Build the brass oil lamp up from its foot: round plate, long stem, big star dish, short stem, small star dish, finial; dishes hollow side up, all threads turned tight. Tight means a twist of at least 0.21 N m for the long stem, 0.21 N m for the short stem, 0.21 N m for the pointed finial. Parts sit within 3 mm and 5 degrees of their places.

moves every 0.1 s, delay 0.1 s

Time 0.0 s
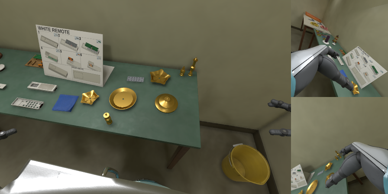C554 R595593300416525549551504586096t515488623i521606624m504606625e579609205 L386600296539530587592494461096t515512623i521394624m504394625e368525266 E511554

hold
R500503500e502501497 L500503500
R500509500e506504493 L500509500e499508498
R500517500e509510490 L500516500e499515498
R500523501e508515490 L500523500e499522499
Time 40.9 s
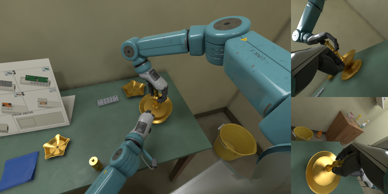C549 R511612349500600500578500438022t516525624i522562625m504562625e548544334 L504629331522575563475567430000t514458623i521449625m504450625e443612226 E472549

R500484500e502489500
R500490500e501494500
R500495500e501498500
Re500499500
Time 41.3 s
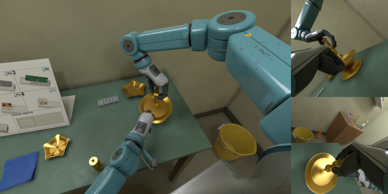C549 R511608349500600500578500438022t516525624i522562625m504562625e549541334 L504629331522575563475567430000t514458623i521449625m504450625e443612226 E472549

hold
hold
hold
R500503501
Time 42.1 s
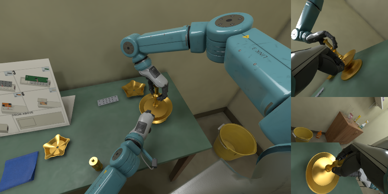C549 R511610350500600500578500438022t516525624i522562625m504562625e549542334 L504629331522575563475567430000t514458623i521449625m504450625e443612226 E472549

hold
hold
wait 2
R500502500
R501505500
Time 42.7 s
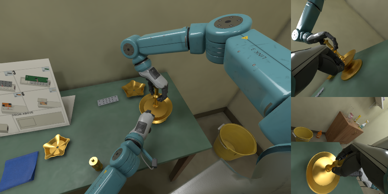C549 R511611350500600500578500438022t516525624i522562625m504562625e548542334 L504629331522575563475567430000t514458623i521449625m504450625e443612226 E472549

R500505500
R500502501
R499501500
hold
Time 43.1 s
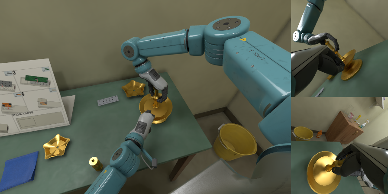C549 R511613350500600500578500438022t516525624i522562625m504562625e548544334 L504629331522575563475567430000t514458623i521449625m504450625e443612226 E472549

R500500499
R501500499
R502500500
R502501501
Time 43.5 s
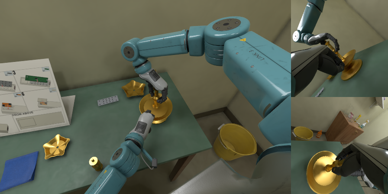C549 R511614349500600500578500438022t516525624i522562625m504562625e548544334 L504629331522575563475567430000t514458623i521449625m504450625e443612226 E472549

R500502500
R499504500
hold
R499501499
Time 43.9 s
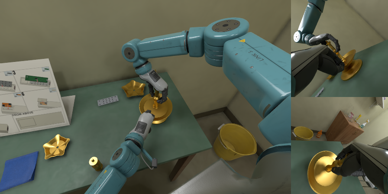C549 R511615350500600500578500438022t516525625i522563625m504562625e548544334 L504629331522575563475567430000t514458623i521449625m504450625e443612226 E472549

hold
hold
R500501500t502527491i498484494m501491495
R500501501499504500500t502531489i498481493m501489495
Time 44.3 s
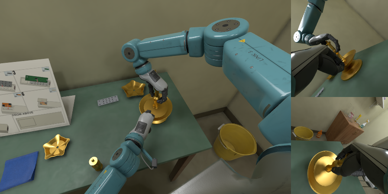C549 R511615350500600500578500438022t516525624i522563625m504562625e548545334 L504629331522575563475567430000t514458623i521449625m504450625e443612226 E472549

R500501500500523500500e504503500
R500501499500543500500
R500501499500553501500e522506500
R500501499500556501500
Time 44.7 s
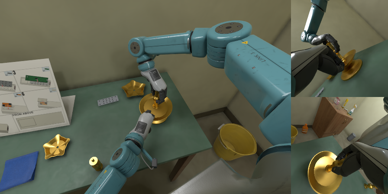C549 R511615350500600500546500411022t516525624i521562625m505562625e550546334 L504629331522575563475567430000t514458623i521449625m504450625e443612226 E472549

R500502499500556500500e537502497
R500502499500555500500
R500502499500555500500
R500502499500556501500e550497487
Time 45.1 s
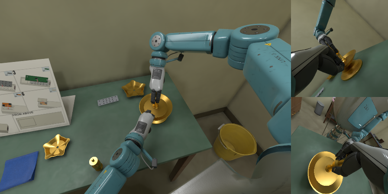C549 R511615350500600501467501406022t515525624i521562625m505562625e565547333 L504629331522575563475567430000t514458623i521449625m504450625e443612226 E472549

R500502499500556501500
R500502499500555500500
R500502500500551500500e537492483
R500502500500547501500
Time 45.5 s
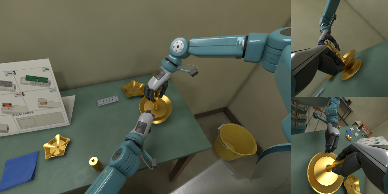C549 R510615350501600500409501459022t515526624i521562625m505562625e585545327 L504629331522575563475567430000t514458623i521449625m504450625e443612226 E472549

R500502500500542501500e519487489
R501502499500535500500
R500502499500531500500
R500502499500530500500e504494497
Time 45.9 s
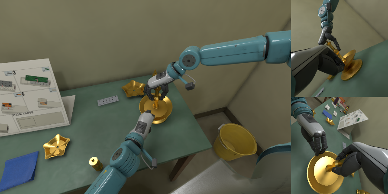C549 R510615350501600500401501516022t515526624i521562625m505563625e594540322 L504629331522575563475567430000t514458623i521449625m504450625e443612226 E472549

R500502499500530500500
R500502499501531500500
R500502499501533500500t505531489
R500502499500537500500
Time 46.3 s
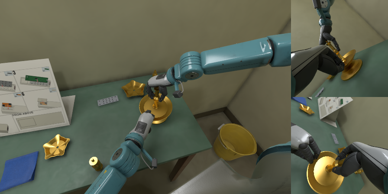C549 R510615350500600500418500558022t514526624i521562625m505563625e596540321 L504629331522575563475567430000t514458623i521449625m504450625e443612226 E472549

R500501500500546500500e481508512
R500501500501553500500
R500501500501555500500e458508521
R500501500500556500500
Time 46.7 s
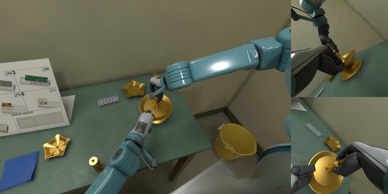C549 R510615350500600500474500597022t515526624i521563625m505563625e589543325 L504629331522575563475567430000t514458623i521449625m504450625e443612226 E472549

R500501500500556499500
R500501500500555499500e451513513
R500501500500555499500
R500502499500556499500t503518496i499489497m500494498e457505507
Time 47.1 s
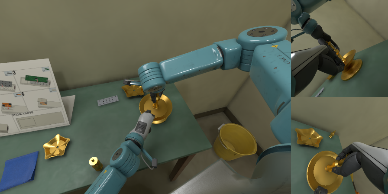C549 R510615351499600499553501585022t515526624i521562625m505563625e570548332 L504629331522575563475567430000t514458623i521449625m504450625e443612226 E472549

R500502499500556499500t500502500i500499500m500499500
R500502499500545499500t500499500i500501500m500501500e474506501
R500502499500523499500t500499500i500501500m500501500
R499501500500497499500t501498500i500502500m500502500
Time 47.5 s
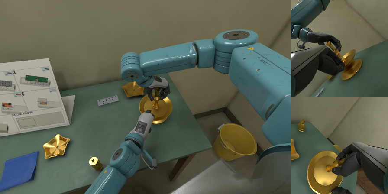C549 R511615351499600500595501530026t514524625i521565626m505565626e556551333 L504629331522575563475567430000t514458623i521449625m504450625e443612226 E472549

R499500500500470500500t501498500i500502500m500502500
R499500500500453500500t500494499i500508499m500508499
R499499500500447500500t500497499e530485498
R499499500500447500500t500499500i500505500m499505500
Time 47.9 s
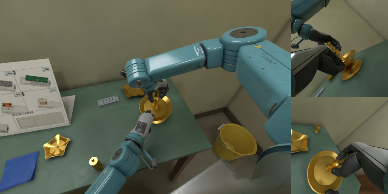C549 R510616351500600500571500570035t515520624i521570625m505570625e560549333 L504629331522575563475567430000t514458623i521449625m504450625e443612226 E472549

R499499499500447500500
R499500499500447500500e544489488
R499500499500447500500
R499500499500447500500
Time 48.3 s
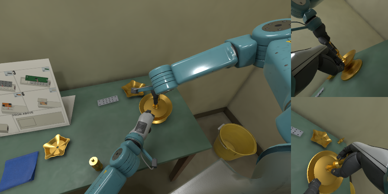C549 R510615350500600500500500600038t515520624i521573626m504573625e576543330 L504629331522575563475567430000t514458623i521449625m504450625e443612226 E472549

R500500499499447500500e541492480
R501500500499450500500
R501500500500456500500
R501500500500461501500e508489494
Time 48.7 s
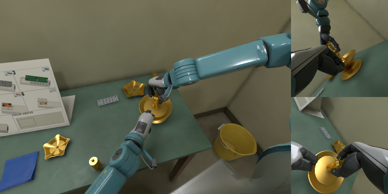C549 R510615349501600500432501573038t515520624i521573626m504573625e592540323 L504629331522575563475567430000t514458623i521449625m504450625e443612226 E472549

R500499500499465501500
R500499501500469500500
R500500501500472500500e497499502
R500500501500473500500e498511502
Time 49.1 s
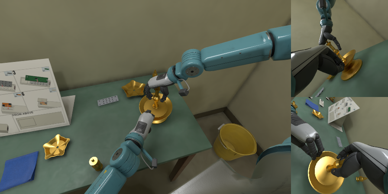C549 R510615350501600500405501532038t515520624i521573626m504573625e594535322 L504629331522575563475567430000t514458623i521449625m504450625e443612226 E472549

R501500500500469500500e498519502
R501500499500464500500e494524504
R500499498500460500500
R500500499500455500500
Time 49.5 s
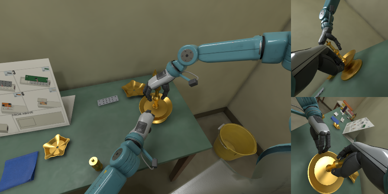C549 R510615349501600500401501486038t515520624i521573626m504573625e593541323 L504629331522575563475567430000t514458623i521449625m504450625e443612226 E472549

R500500500500449500500
R501500500499447500500
R501499500500446500500
R501500500500446500500
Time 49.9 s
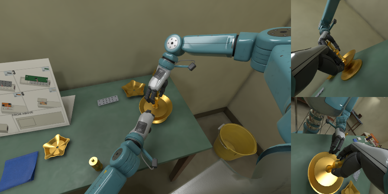C549 R511614349499600500436499423038t515520624i521573626m504573625e579547329 L504629331522575563475567430000t514458623i521449625m504450625e443612226 E472549

R501500501500446499500e452499510
R501500501501446499500e454493508
R501499502501446499500t500504500i500497500m500498500
R502500502501446499500t500506500i500494500m500495500
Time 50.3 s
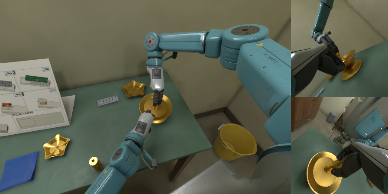C549 R511614349498600499510499401038t515520624i521573626m504573625e560547334 L504629331522575563475567430000t514458623i521449625m504450625e443612226 E472549

R501500502502446499500t500501500m500495500e474492501
R501500502502446499500i500494500m500495500
R500499502501448499500i500494500m500495500
R500500502501466499500i500494500m500495500
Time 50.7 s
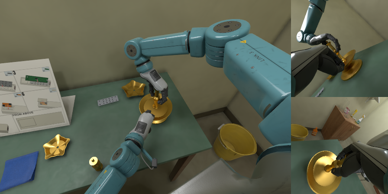C549 R511615350499600499578500437030t515521625i521566626m504567625e549545334 L504629331522575563475567430000t514458623i521449625m504450625e443612226 E472549

R500500501501487499500m500495500
R500500501i500499499m500495500
R500500501m500495500
R500500501500503500500t500502500i500497500m500499500
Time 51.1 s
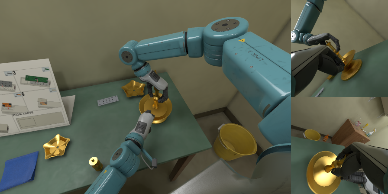C549 R511614350500600500589500454026t515521625i521564626m504561626e548544334 L504629331522575563475567430000t514458623i521449625m504450625e443612226 E472549

R500500500500520501500t501513498i500490498m500497498e503500500
R500501499500540501500t502522494i500485495m500494496
R500501499500551500500t502523494i499485495m500493497
R500500499500553500500t503523493i499485494m501493497e519506500
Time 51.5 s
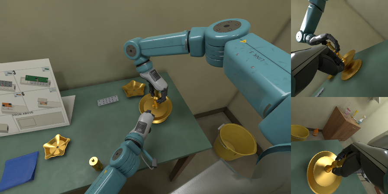C549 R511614350500600500565500424022t514524624i522561625m504560625e549545334 L504629331522575563475567430000t514458623i521449625m504450625e443612226 E472549

R501500499500553500500t504525492i498483493m501492497
R501500499500553500500t505528490i498481492
R500500499500553500500t506530490m500491496e540500495
R500501499500554500500
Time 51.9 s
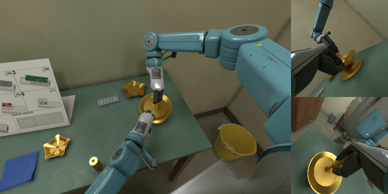C549 R511614349500600500492500400022t513524624i520561625m504560625e560547334 L504629331522575563475567430000t514458623i521449625m504450625e443612226 E472549

R500501499500554500500
R500501499500553500500e549495485
R500501499500553500500
R501501499501553501500
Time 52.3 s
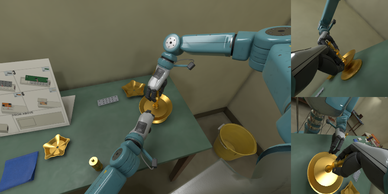C549 R510614350501600500424501435021t514524624i519561625m503560625e578546329 L504629331522575563475567430000t514458623i521449625m504450625e443612226 E472549

R501500499501548501500e535489482
R501501498500542500500
R500501498500538500500e515487491
R501501498500535500500
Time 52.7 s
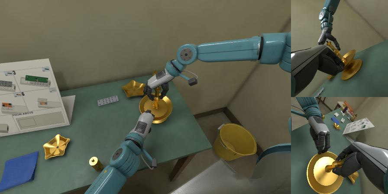C549 R510615350501600500400501498021t514525624i519562625m503560625e592543323 L504629331522575563475567430000t514458623i521449625m504450625e443612226 E472549

R501501497500532500500e510499493
R500501497500532500500i501479491
R500501497500534500500
R500500497501536500500
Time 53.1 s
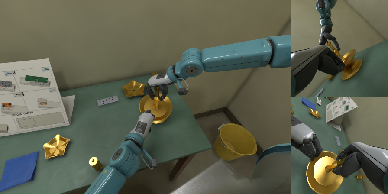C549 R510615350500600499411501546021t513525624i522561625m503561625e596541320 L504629331522575563475567430000t514458623i521449625m504450625e443612226 E472549

R499500498501538500500
R498500498501544500500
R498500498500550500500t509529490i496481492e470508518
R498500498501553500500
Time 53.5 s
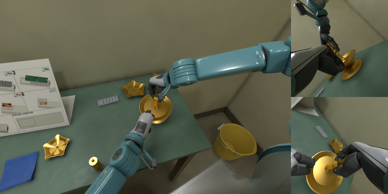C549 R510615351500600499454501589021t512525624i524561625m503561625e593545322 L504629331522575563475567430000t514458623i521449625m504450625e443612226 E472549

R499500499501553500500
R499500499501553500500e452510518
R498499499500553499500
R498500499500553499500e454511510
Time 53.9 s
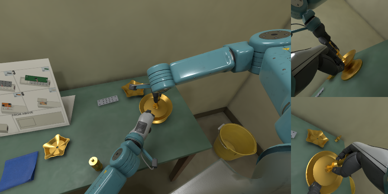C549 R511615351499600500531500595021t515525624i520562625m503560625e577549330 L504629331522575563475567430000t514458623i521449625m504450625e443612226 E472549

R498500499500553499500t505522494i500483494m501494498e456500508
R498500499501553500500t502508498i500494498m500498499e460495506
R498500499501549499500t500499500i499500500m500501500
R498499500500531499500t500499500i499501500
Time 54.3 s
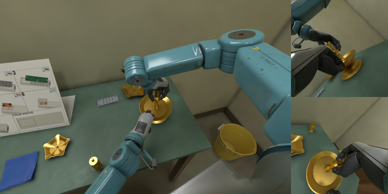C549 R511615351500600500589500546023t514525624i521563626m503562625e559550333 L504630331522575563475567430000t514458623i521449625m504450625e443612226 E472549

R498499500500508500500t501498500i499501500m500501500
R498500500500480500500t501497500i500501500m500501500
R498500500500458500500t500495500i500505499m500506499e519487501
R498500500500448500500t500496500i501508499m501510499
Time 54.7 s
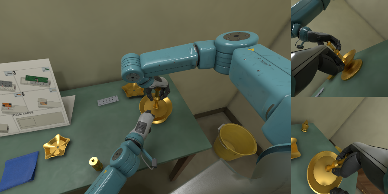C549 R511615351500600500588500548029t515522624i520567626m503565626e557551333 L504629331522575563475567430000t514458623i521449625m504450625e443612226 E472549

R499500500500446500500t500499500m502510499
R499500499500446500500i501503500m501505500e539486493
R499500499500447500500m500500501
R499500499500447500500
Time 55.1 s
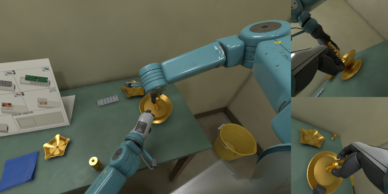C549 R510615350500600500527500596039t515520624i521573625m504574625e570545332 L504629331522575563475567430000t514458623i521449625m504450625e443612226 E472549

R500500499500447500500m500499500
R500500499500447500500e542491480
R501500499499448500500
R501500499499454500500
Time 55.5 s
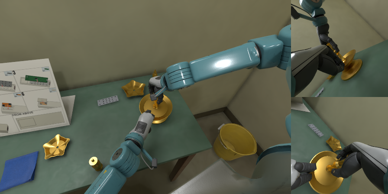C549 R510615350501600500451500587038t515520624i521573625m504573625e589542325 L504629331522575563475567430000t514458623i521449625m504450625e443612226 E472549

R501500500499460500500
R500500500500463500500
R500500501500467501500e498487501
R501500501500470501500
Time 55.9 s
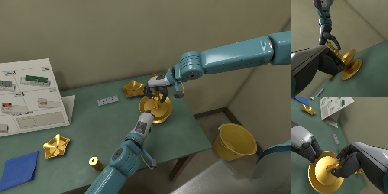C549 R510615349501600500411501545038t515520624i521573625m504573625e595538321 L504629331522575563475567430000t514458623i521449625m504450625e443612226 E472549

R500500501500471500500e496503503
R500500500500469499500e498517502
R501501499500465500500e494524504
R501500499500461500500
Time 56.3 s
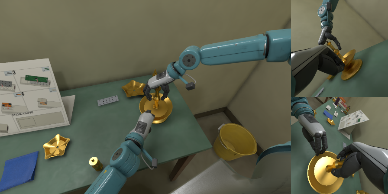C549 R510615350501600500400501503038t515520624i521573625m504573625e594539322 L504629331522575563475567430000t514458623i521449625m504450625e443612226 E472549

R500500499499455500500
R500499500499450500500
R501500500500447500500
R501500500500446500500
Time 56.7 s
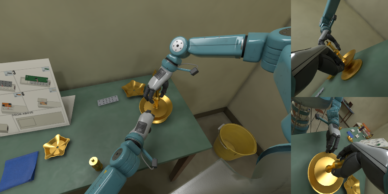C549 R511615349500600500420500440038t515520624i521573625m504573625e585545327 L504629331522575563475567430000t514458623i521449625m504450625e443612226 E472549

R501500500500446500500e453503514
R501500500500446500500
R501500501501446499500e454495508
R501501502501446499500m500499500
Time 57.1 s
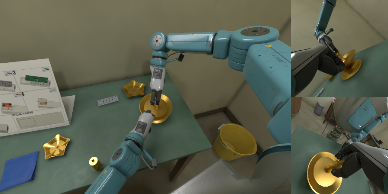C549 R511615349498600499487499401038t515520624i521573625m504573625e566548333 L504629331522575563475567430000t514458623i521449625m504450625e443612226 E472549

R501500502501446499500i500496500m500495500e464493503
R501500502501447499500
R501499503502447499500i500496500m500495500
R500500502501447499500i500496500m500495500e487490500
